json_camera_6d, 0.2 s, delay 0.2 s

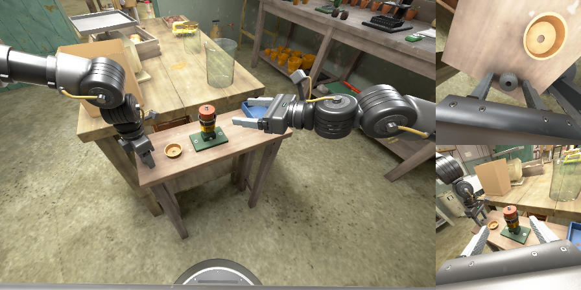R 75 -94 484, -82 -16 55, 51 -65 56, 87. L -245 46 598, 0 66 75, 69 54 -47, 62. Camera 496, 0 -66 -76
{"right": {"position": [0.075, -0.094, 0.484], "rotation": [-0.266, -0.741, -0.617, 0.509, -0.651, 0.563], "gripper": 0.087}, "left": {"position": [-0.245, 0.046, 0.598], "rotation": [0.722, -0.519, 0.457, 0.692, 0.544, -0.474], "gripper": 0.062}}

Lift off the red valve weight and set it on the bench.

{"right": {"position": [0.075, -0.094, 0.484], "rotation": [-0.265, -0.741, -0.617, 0.511, -0.651, 0.562], "gripper": 0.087}, "left": {"position": [-0.243, 0.000, 0.546], "rotation": [0.759, -0.490, 0.429, 0.651, 0.570, -0.501], "gripper": 0.071}}
